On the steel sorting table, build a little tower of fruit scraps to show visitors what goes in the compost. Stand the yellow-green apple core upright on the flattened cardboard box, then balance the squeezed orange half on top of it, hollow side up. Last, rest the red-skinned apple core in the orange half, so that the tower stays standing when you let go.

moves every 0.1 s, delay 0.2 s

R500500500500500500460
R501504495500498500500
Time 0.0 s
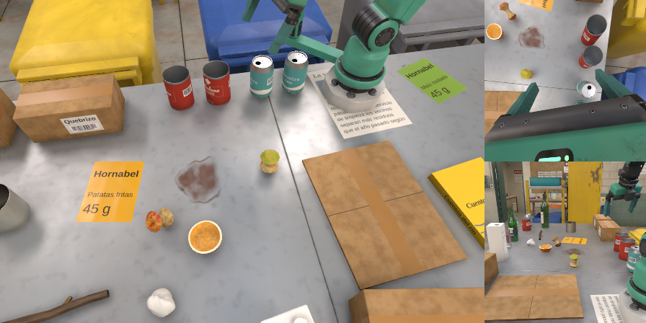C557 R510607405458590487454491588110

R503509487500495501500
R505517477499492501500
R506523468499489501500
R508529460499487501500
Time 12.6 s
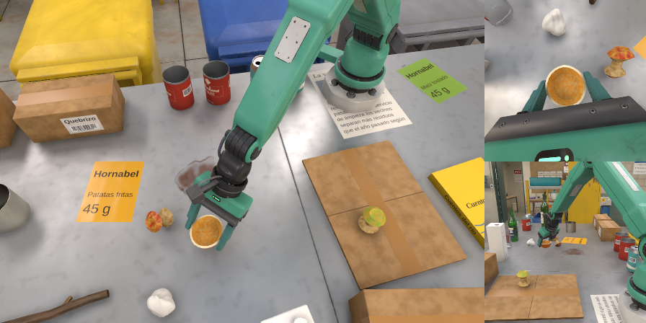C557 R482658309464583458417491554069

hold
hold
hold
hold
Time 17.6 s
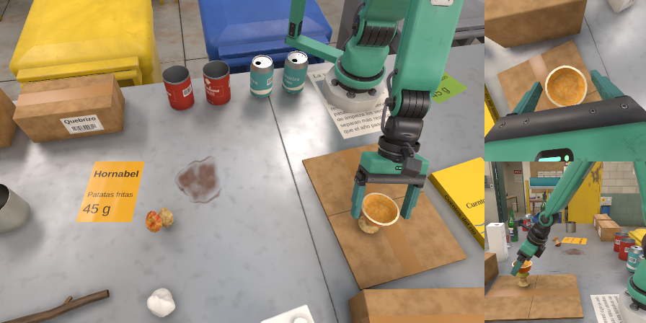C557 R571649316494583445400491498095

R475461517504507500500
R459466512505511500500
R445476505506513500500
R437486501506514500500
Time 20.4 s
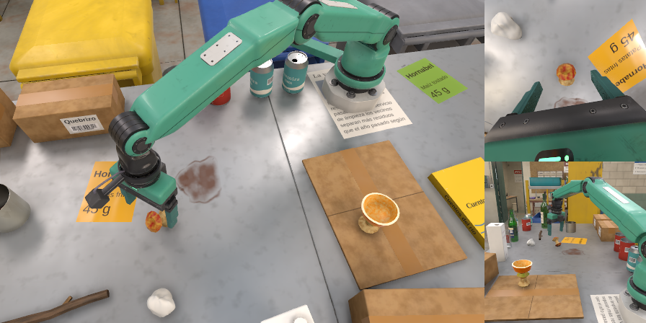C557 R454650319489599491413495548095

hold
R499512499500500500476
R498523498
R497532497
R496531497
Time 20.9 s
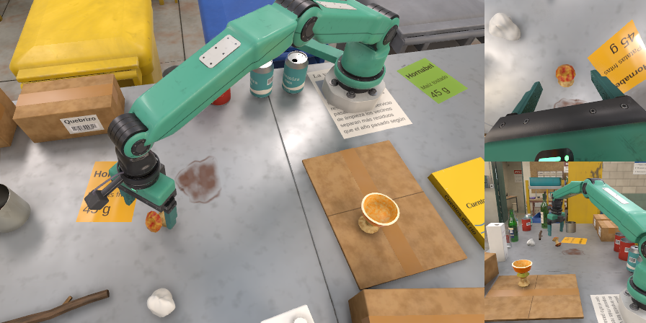C557 R454651319489599491413495548095

R497525497
R498517498
R499509499
hold
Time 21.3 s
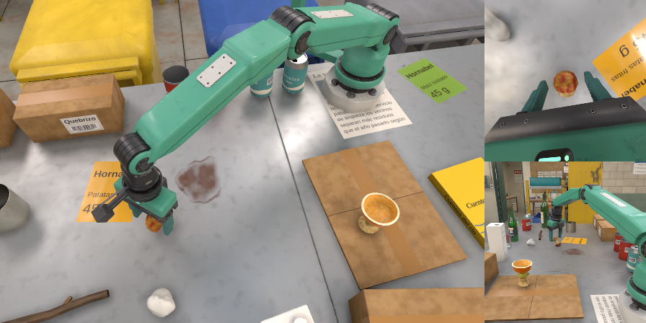C557 R453662318490599491413495548071

hold
hold
hold
R500500500500500500472
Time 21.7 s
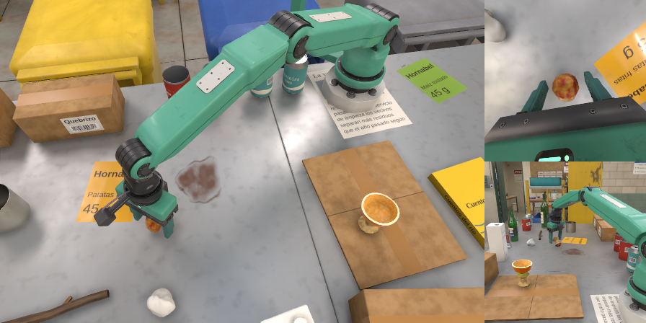C557 R452664318489599491413495548071

hold
hold
hold
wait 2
R500496500
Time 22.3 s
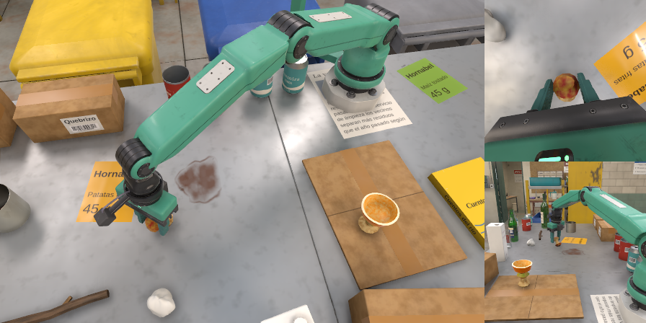C557 R452664318489599491413495548046

R501490500500500500496
R503482500499500501500
R507477500
R510475500498499502500
R513478500498499502500
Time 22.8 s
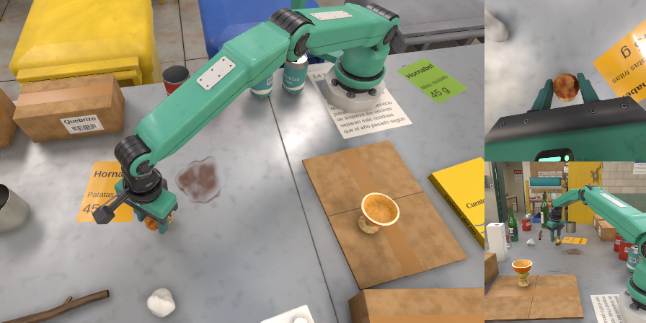C557 R453662318489599491413495548046

R511484501498499502500
R507491501
hold
hold
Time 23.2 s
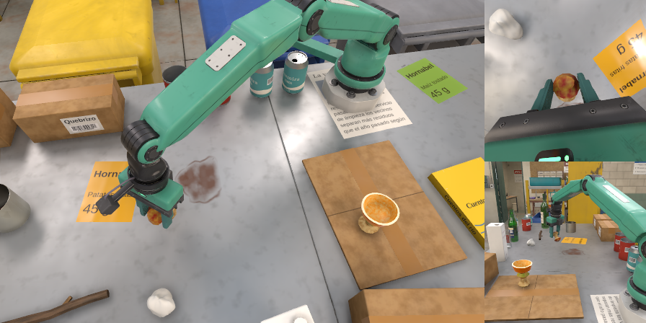C557 R457654318487598488412494548046

hold
R511492500500499500500
R523484501499498501500
R538477501497496503500
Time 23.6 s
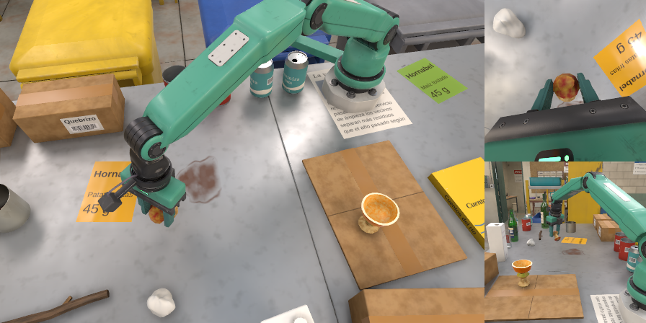C557 R457653318486598488412494548046

R548476503496495504500
R555477502494494506500
R559479502492494507500
R562482502490494507500
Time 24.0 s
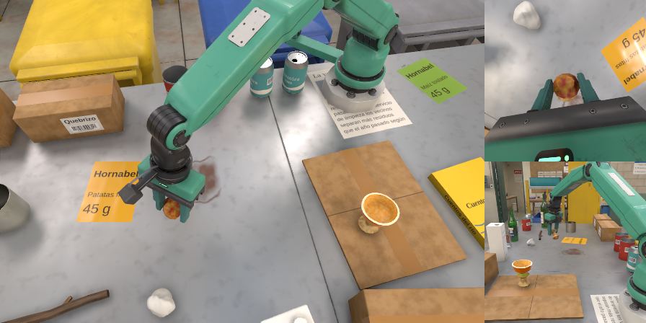C557 R468646318484597485411492544046

R564483502489493507500
R566485502489492507500
R567485501489492506500
R567486501489491506500
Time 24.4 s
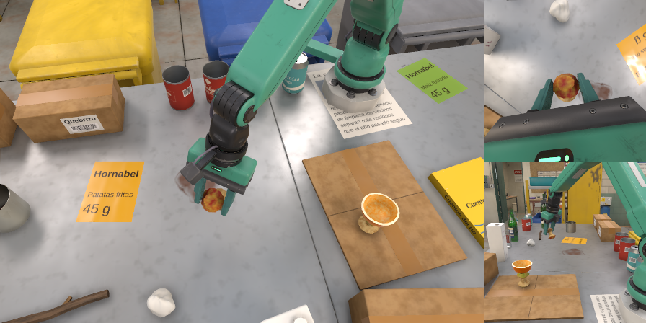C557 R489639318476593472408488539046

R568487501489491505500
R569487501489490505500
R569487500488489504500
R570487500488488503500
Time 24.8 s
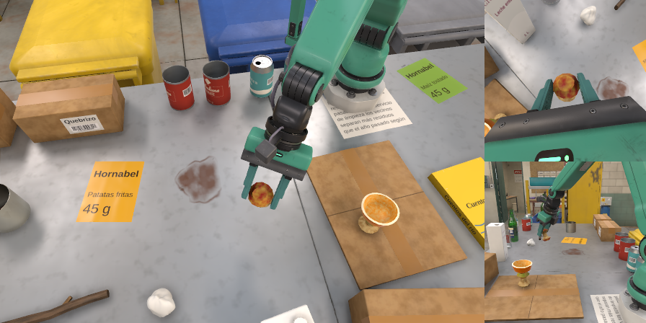C557 R512634317472586457406485531046

R570488500488487503500
R569489500488487502500
R568489500488487501500
R564491500488487501500
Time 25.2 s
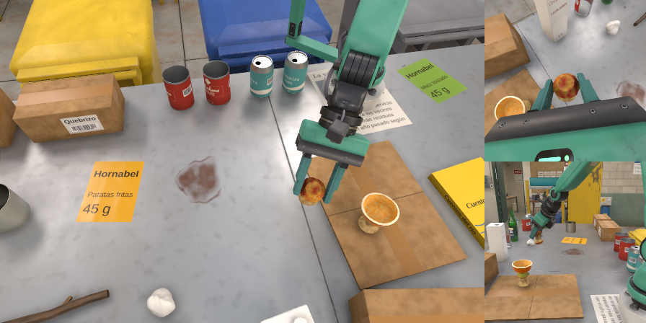C557 R536630317475577442403483520046

R559494500489488500500
R551499500490489500500
R544504499492490500500
R533510499494493500500
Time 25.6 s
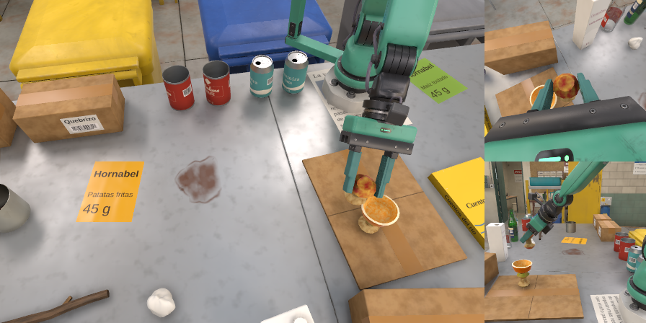C557 R558626317483567428402483507046

R522515499496495500500
R512513500
hold
hold
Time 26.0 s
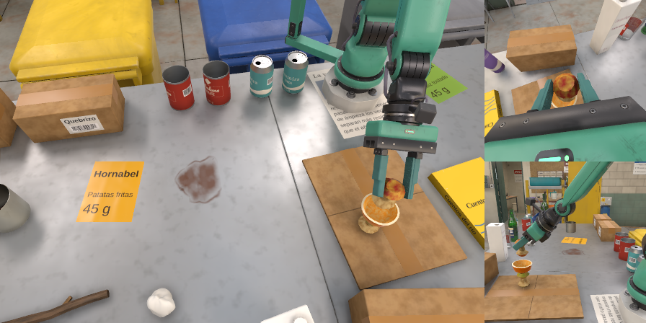C557 R570629316490561421401483499046

hold
R500500500500500500500
R500501499
R500506499
R500511499
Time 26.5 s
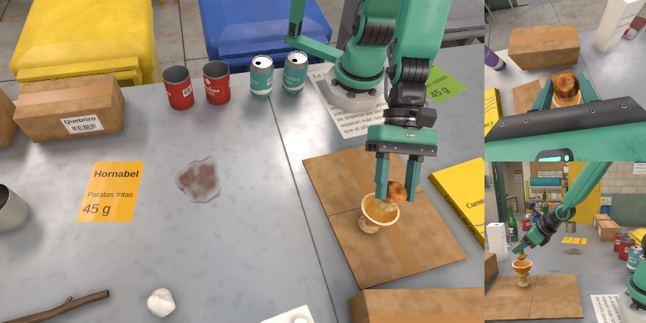C557 R571631316491561421401483498046

R500513500
R500511500
R500507500
R500504500
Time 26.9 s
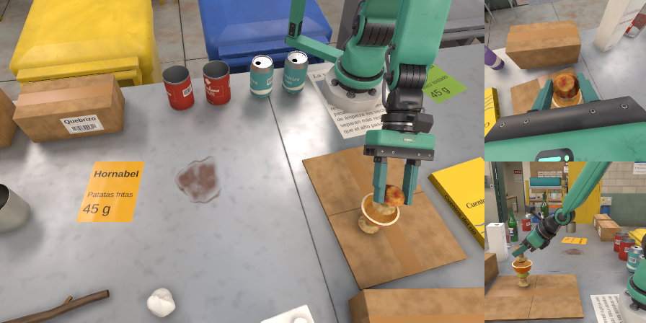C557 R571634316491561421401483498046

hold
hold
R500501500500500500522
hold
hold
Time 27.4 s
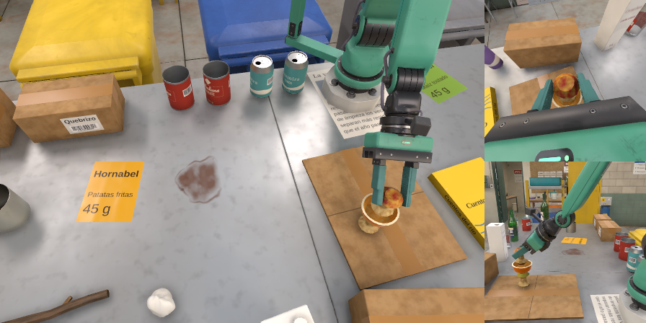C557 R571636316491560421401483498046

hold
R500499500
R500495505
R501489511501500500500
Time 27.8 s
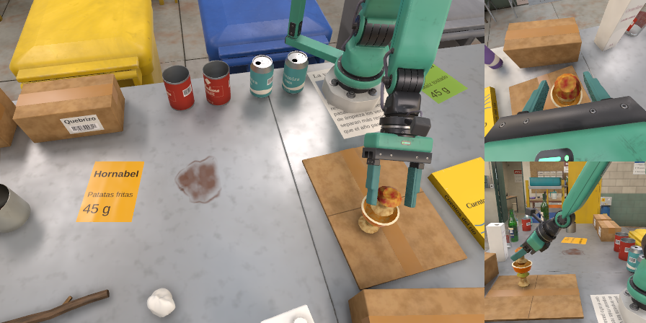C557 R571636316491560421401483498068

R500483520503501499500
R499480527505502499500
R498478533509502498500
R498479534512503498500
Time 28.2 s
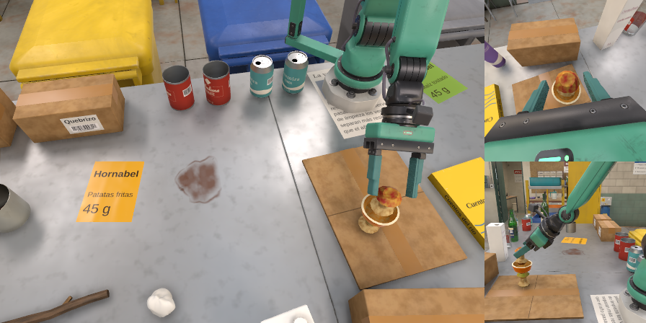C557 R572632320491562422401484498068

R500476525512501498500
R503473513510499500500
R504470507504498501500
R505470506499498501500
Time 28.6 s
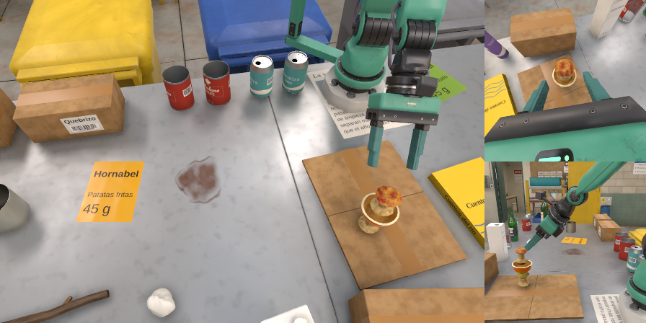C557 R572624330491572431401486499068

R504473507497498501500
R502478508
R501486507
R500493504499500500500
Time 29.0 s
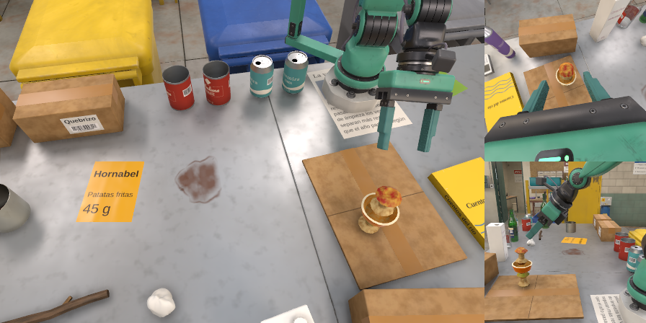C557 R573614333492572431401485496068

R500498501
hold
hold
hold
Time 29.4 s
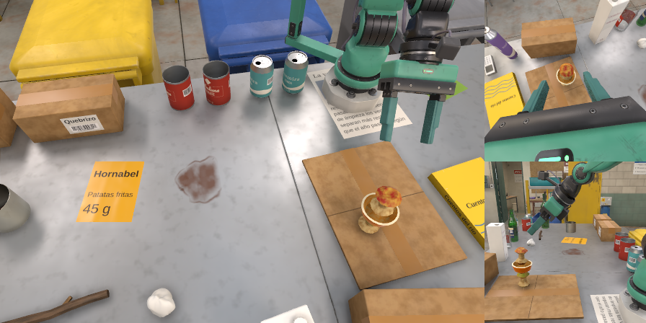C557 R573611334492571430401485496068

hold
hold
hold
hold
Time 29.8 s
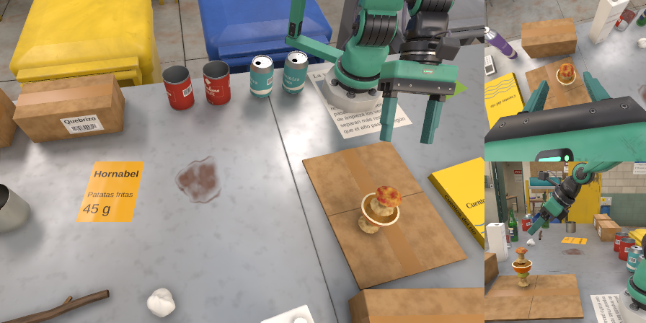C557 R573611334492571430401485496068

hold
hold
hold
hold
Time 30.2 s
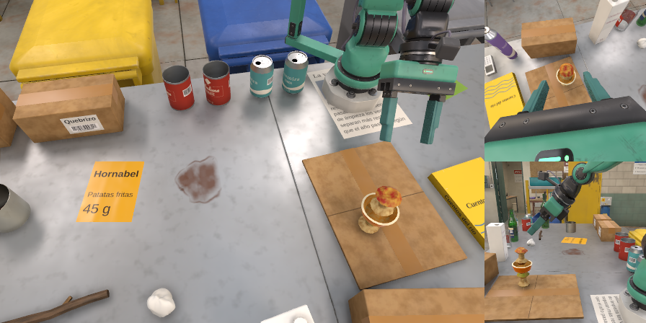C557 R573611334492571430401485496068

done
